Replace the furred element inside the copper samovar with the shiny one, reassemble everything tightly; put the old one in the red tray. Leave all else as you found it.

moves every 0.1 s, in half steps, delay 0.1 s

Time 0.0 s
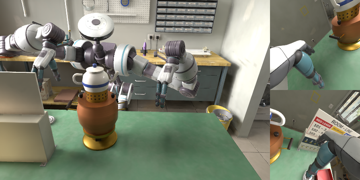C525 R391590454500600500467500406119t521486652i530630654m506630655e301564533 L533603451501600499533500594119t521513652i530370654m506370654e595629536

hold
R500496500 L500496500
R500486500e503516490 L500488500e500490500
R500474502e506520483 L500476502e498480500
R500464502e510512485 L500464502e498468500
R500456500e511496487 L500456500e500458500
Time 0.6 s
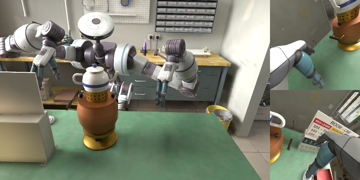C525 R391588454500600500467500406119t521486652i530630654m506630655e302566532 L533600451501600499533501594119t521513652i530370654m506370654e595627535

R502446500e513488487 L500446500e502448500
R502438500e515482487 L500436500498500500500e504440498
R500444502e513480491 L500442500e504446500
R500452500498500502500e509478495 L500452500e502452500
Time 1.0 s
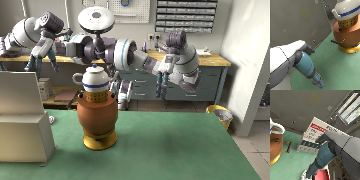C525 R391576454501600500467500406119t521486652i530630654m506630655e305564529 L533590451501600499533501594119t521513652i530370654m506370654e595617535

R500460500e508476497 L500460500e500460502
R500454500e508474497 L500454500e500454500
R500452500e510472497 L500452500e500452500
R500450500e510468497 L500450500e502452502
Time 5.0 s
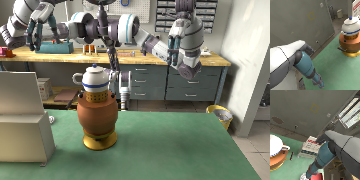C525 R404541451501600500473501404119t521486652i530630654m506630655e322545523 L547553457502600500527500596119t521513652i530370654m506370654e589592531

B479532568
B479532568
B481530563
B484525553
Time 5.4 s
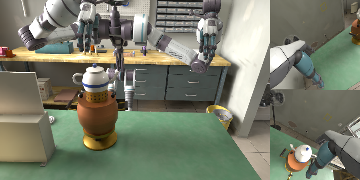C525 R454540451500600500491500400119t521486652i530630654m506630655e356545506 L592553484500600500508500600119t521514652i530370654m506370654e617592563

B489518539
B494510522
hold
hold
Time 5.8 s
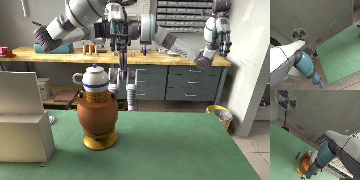C525 R478540455499600500501500400119t521486652i530630654m506630655e379544498 L613553501500600499498501600119t521514652i530370654m506370654e631592586

hold
hold
hold
hold
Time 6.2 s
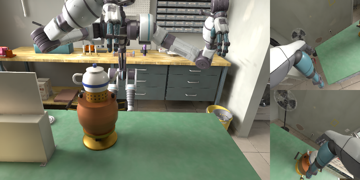C525 R475540454500600500501500400119t521486652i530630654m506630655e379545498 L610553500501600500499500600119t521514652i530370654m506370654e631592585

hold
hold
hold
E492501
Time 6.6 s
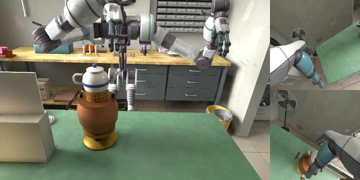C525 R476540454500600500501500400119t521486652i530630654m506630655e379545498 L611553500501600500499500600119t521514652i530370654m506370654e632592585

E468504
E434509
E402513
E384515
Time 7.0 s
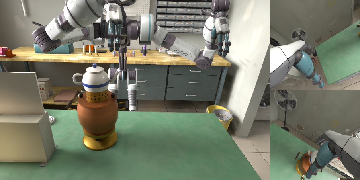C525 R476540455500600500501500400119t521486652i530630654m506630655e379545498 L611553500501600500499500600119t521514652i530370654m506370654e632592585

E386515
E409512
E443508
hold
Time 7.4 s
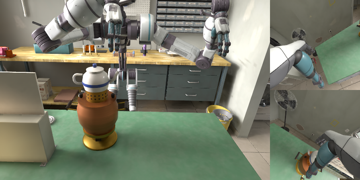C525 R476540454500600500501500400119t521486652i530630654m506630655e379545498 L611553500501600500499500600119t521514652i530370654m506370654e631592585

hold
hold
hold
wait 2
Ri500501500
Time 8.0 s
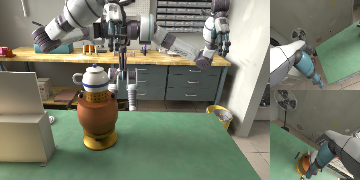C525 R476540454500600500501500400119t521486652i530630654m506630655e379545498 L611553500501600500499500600119t521514652i530370654m506370654e631592585

Rt500494498i500507497m500503498
Rt496484492i500519490m500513492
Rt500476484i500524484m500520486
Rt503476482i500521483m500520485
Rt502485487i500515485m500517485
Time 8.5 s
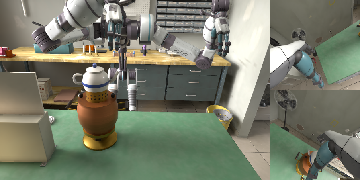C525 R476540454500600500501500400119t520466641i530648644m506646644e379545498 L611553500501600500499500600119t521514652i530370654m506370654e632592585

Rt505492493i500509490m500511490
Rt504497497
hold
R495502497t496503500i500496504m500498503
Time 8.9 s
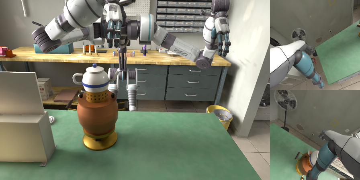C525 R476540454500600500501500400119t526455631i530659631m506660632e379545498 L611553500501600500499500600119t521514652i530370654m506370654e632592585

R481508487500496500500t496507504i500492508m500494507e470488512
R460514473500494500500t496509509i500489510m500491509e438474525
R432522456500490500500t499511509i500489509m500489509e412470538
R416530447500488498500t500511508i500489508m500489508e411496542
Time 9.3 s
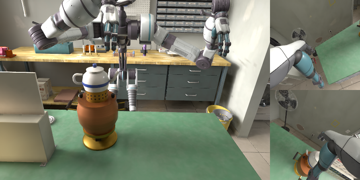C525 R471542451499600500504500400119t521463637i530650640m506653640e373542500 L611553500501600500499500600119t521514652i530370654m506370654e631592585

R411532442500486498500t500510506i500494505m500492506e420518540
R422534448500486498500i500494504m500495504
R448540464t500504502i500497502m500496503
R474532481498496500500t500500501m500499500
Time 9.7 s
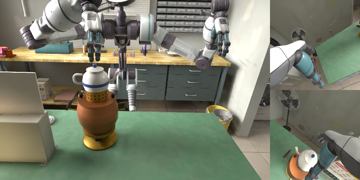C525 R454549440500600501513501401119t521475645i530641647m506643647e358544508 L611553500501600500499500600119t521514652i530370654m506370654e631592585

R491520494498498500500t500501500i500491503m500495501
R498506498t500495497i500499500m500499501
Rt500499499i500502499
Rt500504501i500502499m500501500
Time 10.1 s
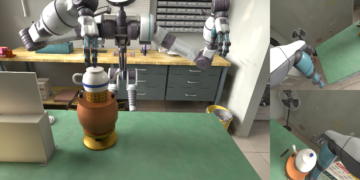C525 R452552439500600500515500401119t522473644i530636649m506640648e355547510 L611553500501600500499500600119t521514652i530370654m506370654e632592585

R500506500t500501500i500502499
R502522500500496500500t500501501i500501500
R502542502500492500500t500508503i500496502m500496501
R502560502500492500500t500520506i500488504m500492502
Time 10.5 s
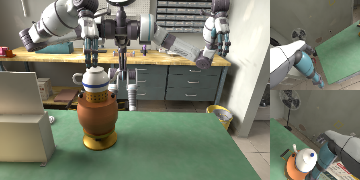C525 R453555439500600500516500401119t521476646i530640648m506640648e354548510 L611553500501600500499500600119t521514652i530370654m506370654e632592585

R500570500500494500500t500499499i500501499m500501500e484534513
R500576500t500492497i500506498e484534513
R500570500t500489497
R500556500
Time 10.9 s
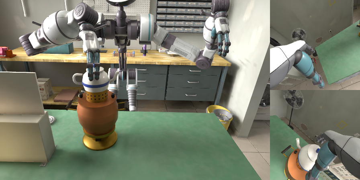C525 R453569439500600500520500402119t521479646i530639648m506639649e351555513 L611553500501600500499500600119t521514652i530370654m506370654e631592585

R502536500
R500526502
R500520502
hold
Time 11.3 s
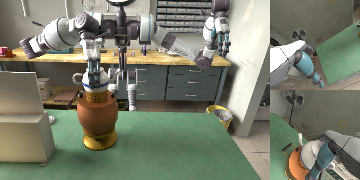C525 R453577439500600500520500402119t522477646i530640648m506640649e350560514 L611553500501600500499500600119t521514652i530370654m506370654e632592585

hold
hold
Rt500503502i500497502m500498502 Lt500498501i500502501m500502500
Rt500505503i500494503m500495503 Lt500496501i500503501
Rt500506503i500494503m500495503 Lt500501500i500502501m500501500
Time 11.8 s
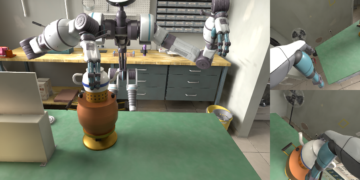C525 R453577439500600500520500402119t521478647i530639649m506639650e350561514 L611553500501600500499500600119t522512652i530372654m506371654e632592585

Rt500505503i500494503m500494503 Lt500499500m500502500
Rt500504502m500495503 Li500501500
Rt500504502i500496502m500495502
Rt500506502i500496502m500495501
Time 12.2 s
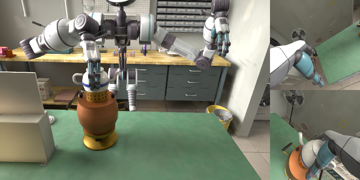C525 R453577439500600500520500402119t521484651i530632652m506632654e350561514 L611553500501600500499500600115t522511653i530376655m506373654e632592585

Rm500495501
Rt500504501i500497501
Rt500497499i500502499m500494500
hold
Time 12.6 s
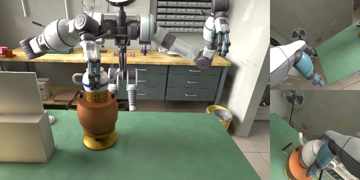C525 R453577439500600500520500402119t521489652i530628654m506627655e350561514 L611553500501600500499500600114t522510653i530378656m506373654e632592585

Rt500505501i500496501m500501500
Rt500521505i500486504m500498501
Rt500534505i500478505m500493501
Rt501538503i500475504m500486501 L495500497
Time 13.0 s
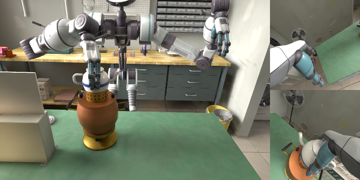C525 R453577439500600500520500402114t521491653i530627654m506626655e350561514 L611553500501600500499500600114t522510653i530378656m506373654e632592585

Rt501536503i499474504 L478504490500502500500e511482516
R500498498 L454506483500506500500e523460532
R500494500 L427508474500510500500e536428546
R500490500 L407510465500510500500e535420532
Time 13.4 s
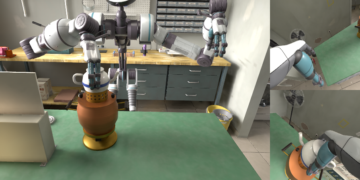C525 R453577439500600500520500402112t521493654i530626654m506625655e350560514 L605554498501600500501500600114t522510653i530378656m506373654e634588588

R500482500 L396514462500512502500e523432502
R498476500 L394514460498514502500
R495472505 L398512459496512503500
R490472512 L400512461496512503500
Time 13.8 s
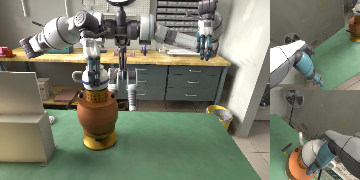C525 R453574439500600500520500402112t521493654i530626654m505625655e350559514 L585556490502600501510499600114t522510653i530379656m506373654e639573590

R477472529 L396512462498512502500e475514417
R462476544 L392512460498514502500
R445482562500502498500 L390512459498514502500
R433492573e432494556 L390514459500514502500
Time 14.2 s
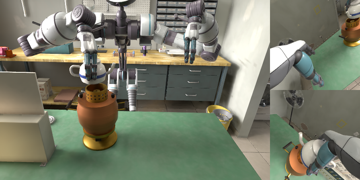C525 R448569446500600499520500402112t521493654i530626654m505625655e346557517 L564559482501600500518500598114t522510653i530379656m506373654e634574573

R430498579502502500500e427494566 L390514459500514500500
R432506579e430498569 L392514460500512500500e453500416
R439522573e435506572 L394512460498512500500e454492424
R444540566502502500500e438512576 L396514462498514500500e445502421
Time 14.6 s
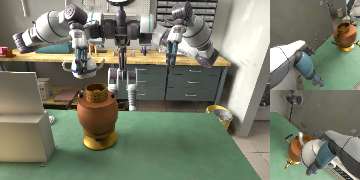C525 R434569461500600499518499402112t521493654i530626654m505625655e332556529 L542562473501600500527499596114t522510653i530379656m506373654e623578553

R449560559e442516577 L392516460498514500500
R453578552502502500500e446520578 L394514458500512500500
R460594545e456524574 L392516458500512502500
R467598537500502500500e463524569 L394512458498514502500
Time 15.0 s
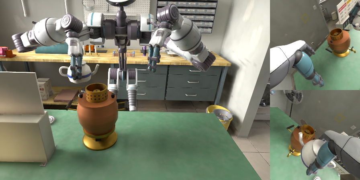C525 R424583473500600500517500402112t521493654i530626654m505625655e320560545 L521565465501600500535499594114t522510653i530379656m506373654e610580536

R475604529500502500500e469526561 L394514460498514500500
R481608526e476526554 L396514460498512500500
R484608522e483526546 L394514460500512500500
R483610518500502500500e486526542 L392516460500514502500
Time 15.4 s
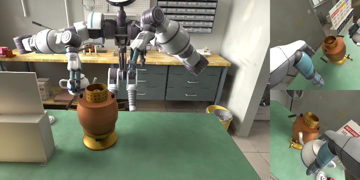C525 R419604479500600500516500401112t521493654i530626654m505625655e313565558 L499568457501600500544500590114t522510653i530379656m506373654e594582522

R485604515e489526537 L392516460498514502500
R487602517500502500500e490524533 L394514460498512500500
R489596516 L396516462498512500500
R491590514 L396516462498512502500
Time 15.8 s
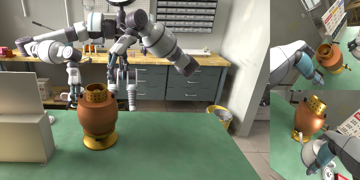C525 R416626483500600500515500401112t521493654i530626654m505625655e311570565 L477571448501600501552499585114t522510653i530379656m506373654e577582511

R490582510t501534503 L403520462498512502500
R491574508 L409522463498510500500
R495558507500502498500 L429526473498508500500
R497542507 L453526481498506502500
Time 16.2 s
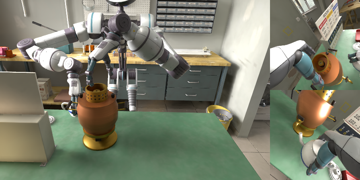C525 R414643485500600500515500401112t521493654i530626654m505625655e311576569 L457575441501600501559499581114t522510653i530379656m506373654e561581504

R498520502 L480516492
R502504500
L504500499
hold
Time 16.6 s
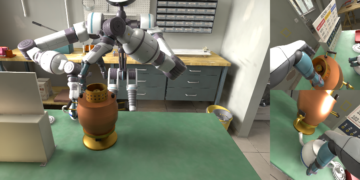C525 R414647485501600500514500401112t522493654i530626654m505625655e311578571 L453578439500600500560500580114t522510653i530379656m506373654e556583503

hold
hold
R500506502498500502500 L504518501
R503512504495500503500 L506536501
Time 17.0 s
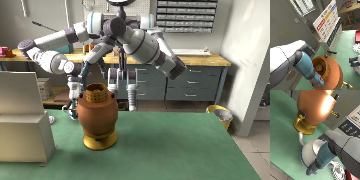C525 R414647485500600500514500401112t522493654i530626654m505625655e311578570 L453578439500600500560500580114t522510653i530379656m506373654e556583503

R503518504 L506546501
R502514502e502502498 L504536499
R500512500e501498496 L502528500
R500508500 L500522500
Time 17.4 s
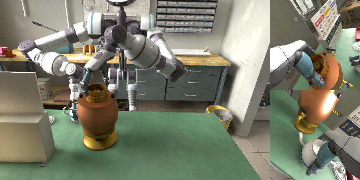C525 R414650485499600498514498401112t522493654i530626654m505625655e311579571 L454586439500600500560500580114t522510653i530379656m506373654e558587506

R498504500
Li500494498
L500502500i500494498
R500504500t500534503i498474504m502487501 Li500494498
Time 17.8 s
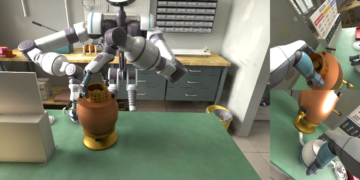C525 R414650485499600498514498401112t522493654i530626654m505625655e311579570 L454588439500600500560500580115t522510653i530377656m506373654e558589506

L500502500i500494497
Li500496498
Rt500517503i499487503m500494501 Lt500494501i500499499m500504500
Rt500501500i501500500m499500500 Lt500492501i500498499m500505500
Rt501500500i500501500m500501500 Li500496499m500505500
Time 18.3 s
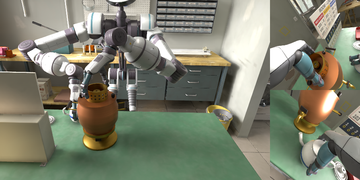C525 R414650485499600498514498401113t521492653i530626655m506625655e311579570 L454588439500600500560500580113t522509653i529376655m506374654e558589506

Rt500500501 Lt500496500m500505500
Rt500500501i499500500m500501500 Lt499501500m500505500
Rm500501500 Lm500505500
Rt501501501i500502500m500505499 Lm500505500
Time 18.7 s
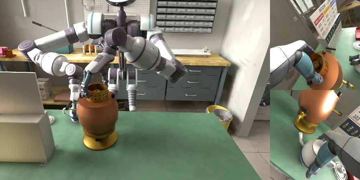C525 R414650485499600498514498401119t521486651i530630653m506626655e311579570 L454588439500600500560500580105t522503653i530373654m506381654e558589506

Rt501496498i500506497m500510496 Lt500501500m500505500
R500504500t501491494i500511494m500512494 Lm500505500
Rt500486492i500515491m500509495 Lt500501500m500501500
Rt500493495i500513492 Lt501485502i500509503m500504500
